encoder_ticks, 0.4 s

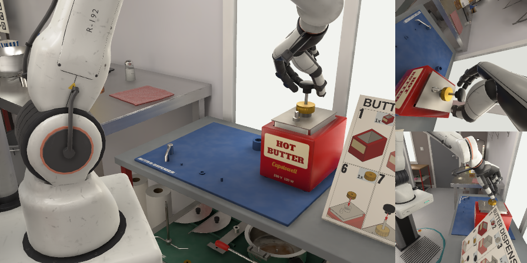R joints -8 17 101 41 55 -152, 673 221 256, 53 8 -84, -17 99 -1, 60, tips 20 25 177, 34 106 178, 9 107 178, -15 59 87, -31 56 80. Torso joints 508. Base. Camera 69 -598 552, 32 86 -39, 93 -35 -3
1960,2236,3198,2519,2676,313,60,20,25,177,34,106,178,9,107,178,-15,59,87,-31,56,80,508,0,0,2048

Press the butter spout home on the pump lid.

1960,2229,3189,2504,2687,327,61,21,26,176,34,107,178,9,108,178,-14,58,92,-30,56,82,508,0,0,2048
